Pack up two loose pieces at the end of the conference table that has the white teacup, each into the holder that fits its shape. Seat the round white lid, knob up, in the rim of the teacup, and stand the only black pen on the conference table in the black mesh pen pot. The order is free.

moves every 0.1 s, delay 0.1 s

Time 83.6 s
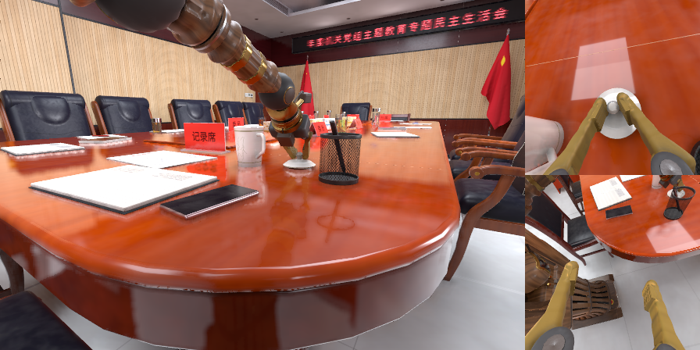C514 R555482272442568544579535551100e619458178 L525527420532568566590499457016e467466319

hold
hold
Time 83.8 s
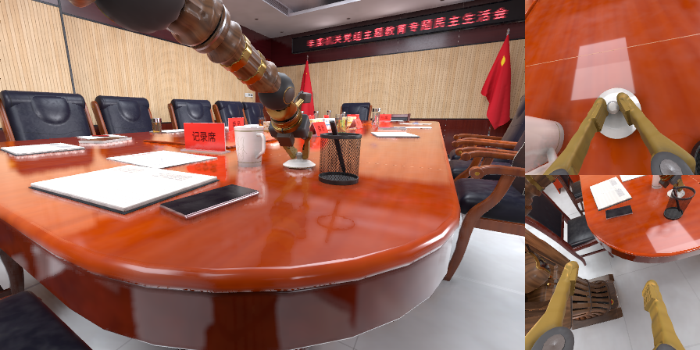C514 R555482272442568544579535551100e619458178 L525527420532568566590499457016e467466319

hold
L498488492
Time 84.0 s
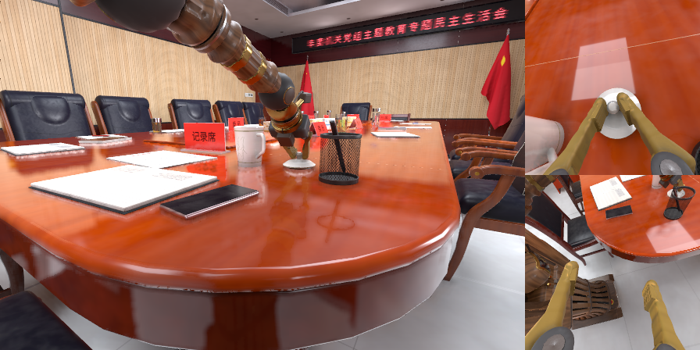C514 R555482272442568544579535551100e619458178 L525527420532567567590500457016e467466319

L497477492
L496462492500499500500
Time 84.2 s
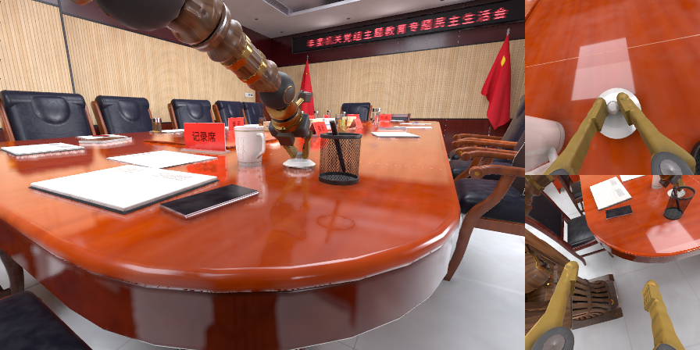C514 R555482272442568544579535551100e619458178 L525526420532567567590500457016e467465319

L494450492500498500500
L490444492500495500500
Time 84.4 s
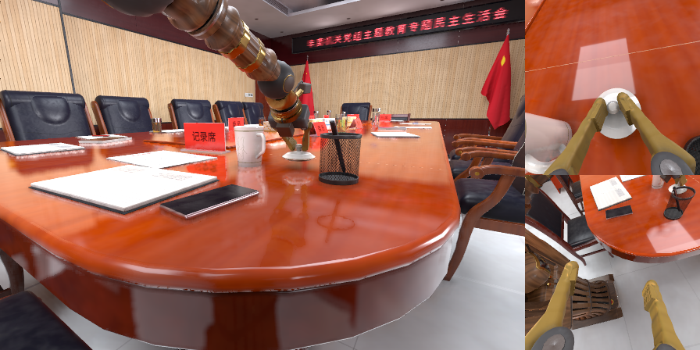C514 R555482272442568544579535551100e619458178 L524519420532567567591499458018e466462319

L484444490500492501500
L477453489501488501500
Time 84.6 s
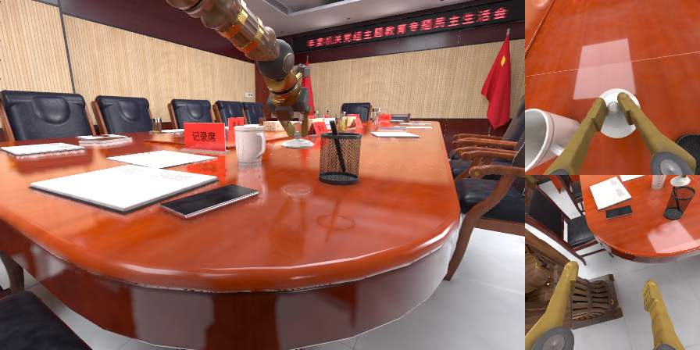C514 R555482272442568544579535551100e619458178 L523510420530568567592499460018e465457317

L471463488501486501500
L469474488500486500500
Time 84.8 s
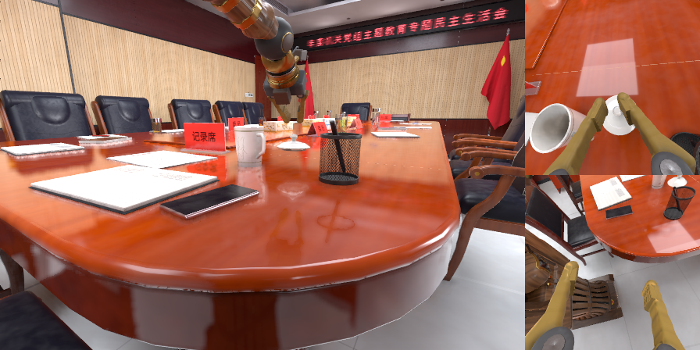C514 R555482272442568544579535551100e619458178 L519502419525567569594500467016e464450315

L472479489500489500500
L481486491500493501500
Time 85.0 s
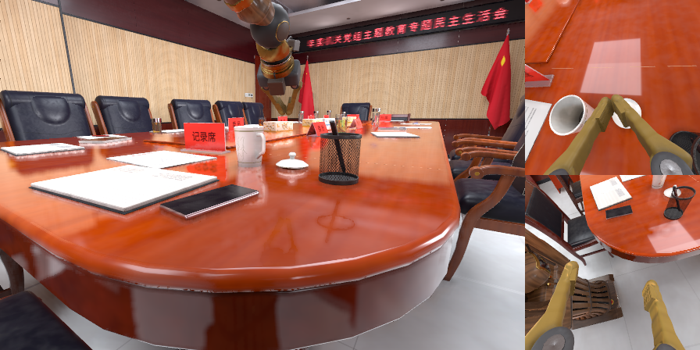C514 R555482272442568544579535551100e619458179 L514498417519567571597499474000e463444312

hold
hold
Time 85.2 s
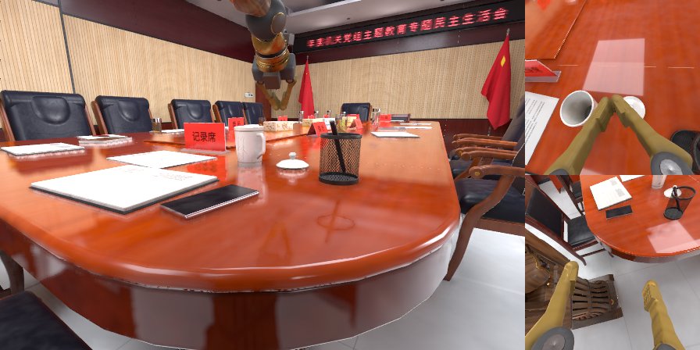C514 R555482272442568544579535551100e619458179 L511496416517567572598500478000e462440310

hold
R499500499 L504509497500501500540
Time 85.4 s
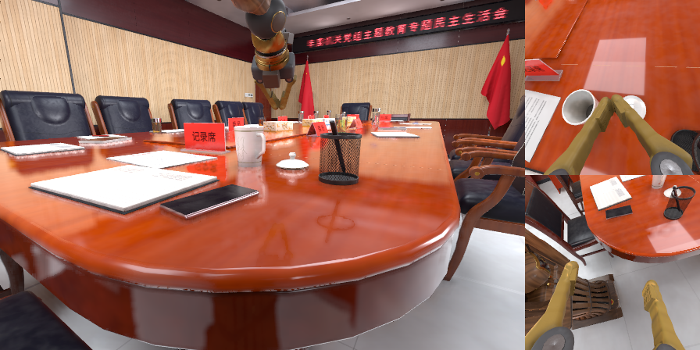C514 R555482272442568544579535551100e619458178 L511496416516568572598500479000e462439310

L510520498500502500540
L518534500499504500540
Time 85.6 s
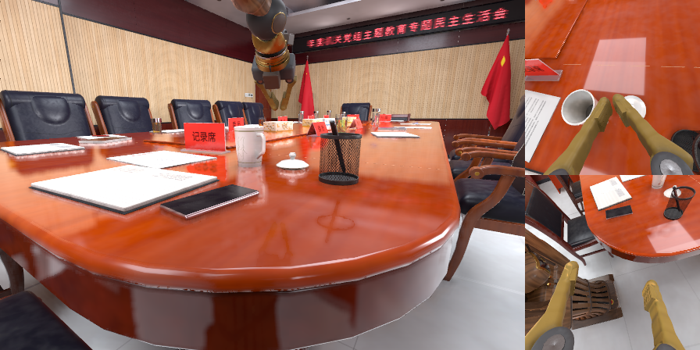C514 R555482272442568544579535551100e619458179 L511497417516568572598500478011e463440310

L522542501499505500528
L519543501499505500500
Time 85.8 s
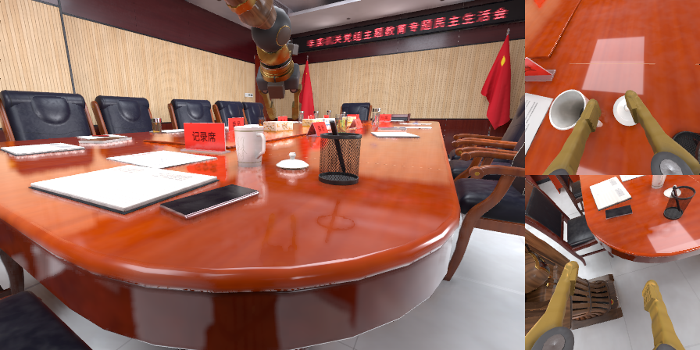C514 R555483272442568544579535551100e619458178 L515503417517568571597500476048e464443312

L514539500
L507529499500502500500
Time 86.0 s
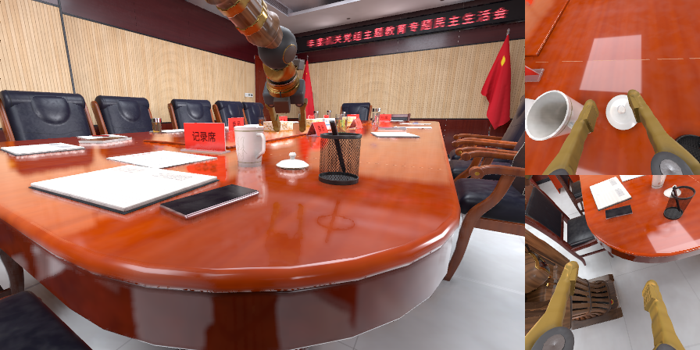C514 R555483272442568544579535551100e619458178 L518511418519569570596500474048e467450314

L503520497
R499499498 L500511495
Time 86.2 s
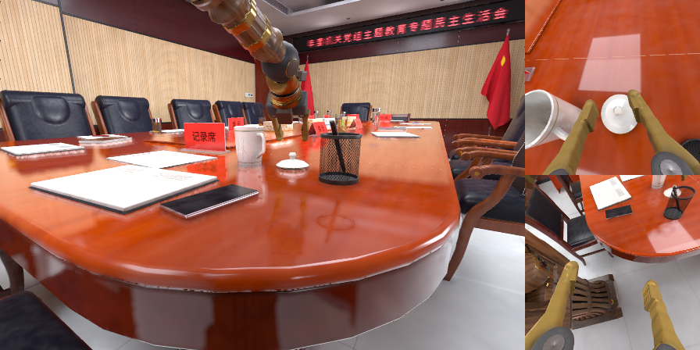C514 R555483272442568544579535551100e619458178 L520516419520569569596500473048e469455315

L499504494
hold
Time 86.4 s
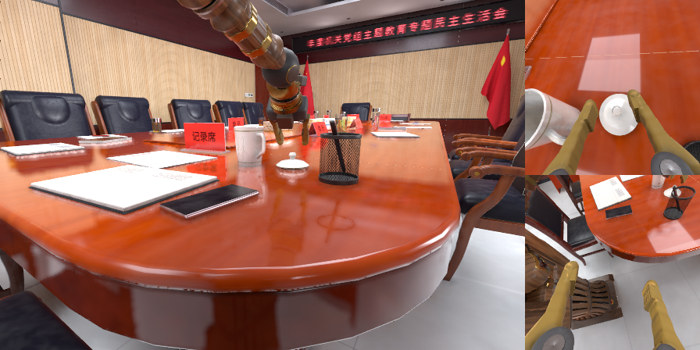C514 R555483272442568544579535551100e619458178 L520518419520569569596500472048e469457316

hold
hold
